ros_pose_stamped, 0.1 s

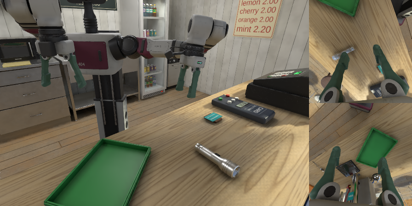R 502 94 1176, 0 0 -100, 0 100 0, 100. L 384 470 1125, 9 -13 -99, -88 -47 -2, 66. Camera 975 417 1342, -90 -9 -42, -10 99 0
right_pose: {position: {x: 0.5022, y: 0.0937, z: 1.1763}, orientation: {x: 0.001, y: 1.000, z: 0.000, w: 0.001}}
right_gripper: {position: 0.1000}
left_pose: {position: {x: 0.3837, y: 0.4696, z: 1.1250}, orientation: {x: 0.853, y: -0.516, z: 0.074, w: 0.032}}
left_gripper: {position: 0.0660}

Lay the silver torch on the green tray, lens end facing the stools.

right_pose: {position: {x: 0.5021, y: 0.0937, z: 1.1761}, orientation: {x: 0.001, y: 1.000, z: 0.000, w: 0.001}}
left_pose: {position: {x: 0.4058, y: 0.4909, z: 1.1067}, orientation: {x: 0.916, y: -0.392, z: 0.080, w: 0.028}}
